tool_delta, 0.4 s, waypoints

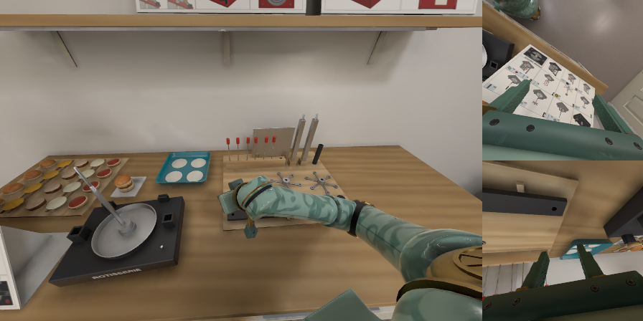R -35 415 334, -35 72 60, -87 -1 -50, 50. L -707 184 51, 0 100 0, -92 0 -39, 110. Base. Head -23 39. Camera 1429, 0 63 78, 100 0 0

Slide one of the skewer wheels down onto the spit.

R534348493533502534500 L500500500500500500500 B500500500
